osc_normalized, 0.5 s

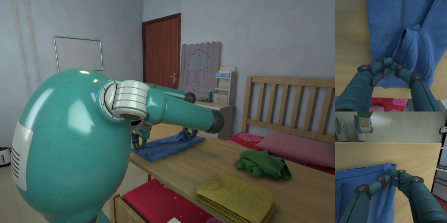R 285 56 848, 2 50 -86, 4 86 50, 0, tips 0 -8 145, 12 4 147, -12 4 146. L 573 -87 858, 9 0 -100, 5 100 1, 0, tips 0 5 146, 12 -5 147, -12 -4 147. Base. Camera -298 -691 1273, 72 65 -24, 67 -74 1

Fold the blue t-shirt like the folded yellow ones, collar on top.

[-0.001, -0.018, 0.001, 0.000, 0.000, 0.000, 1.00, 0.000, 0.000, 0.000, 0.000, 0.000, 0.000, 0.000, 0.000, 0.000, -0.012, -0.063, -0.028, -0.010, -0.073, 0.009, 1.00, 0.000, 0.000, 0.000, 0.000, 0.000, 0.000, 0.000, 0.000, 0.000, 0.000, 0.000, 0.000]
